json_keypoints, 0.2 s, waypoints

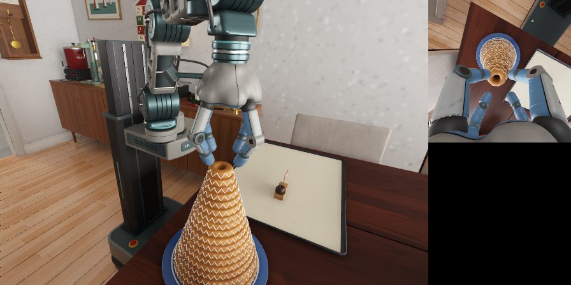R 514 -333 295, 0 0 -100, 29 96 0, 56, tips 0 -38 157, 37 0 158, 0 37 157, -37 0 157. Base. Camera 684 -660 478, -46 78 -41, 85 52 4
{"arm": {"points": [514.2, -333.1, 414.9, 503.4, -369.3, 294.8, 525.0, -296.8, 294.9], "thumb": [0.0, -37.9, 157.3], "index": [36.6, 0.0, 157.7], "middle": [0.0, 36.7, 157.5], "ring": [-37.1, 0.0, 157.3]}, "base": [0.0, 0.0, 0.000]}

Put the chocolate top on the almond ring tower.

{"arm": {"points": [520.6, -297.1, 421.8, 503.7, -354.4, 301.8, 537.6, -240.1, 301.7], "thumb": [0.0, -59.1, 157.1], "index": [59.4, 0.0, 157.5], "middle": [0.0, 59.6, 157.3], "ring": [-59.2, 0.0, 157.1]}, "base": [0.1, 0.0, 0.000]}
